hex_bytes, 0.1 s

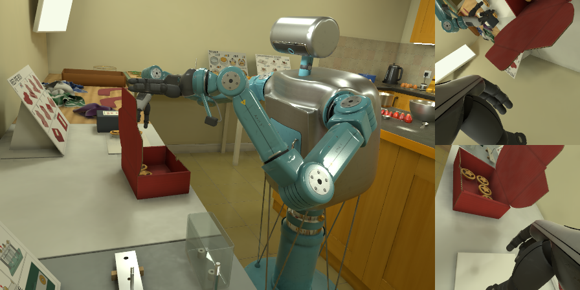R -268 368 1239, 0 100 -1, -33 -1 -94, 45, tips 15 6 124, 15 88 126, 7 43 74. L -174 128 757, -91 0 -41, 40 -14 -90, 45, tips 15 -17 124, 21 -77 125, 4 -77 125. Base. Camera 458, 3 31 95, 100 -10 0

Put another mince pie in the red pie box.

74670F82080080080087D800800800800800800800800800800800800800800800868800800800800800800800800800800800800
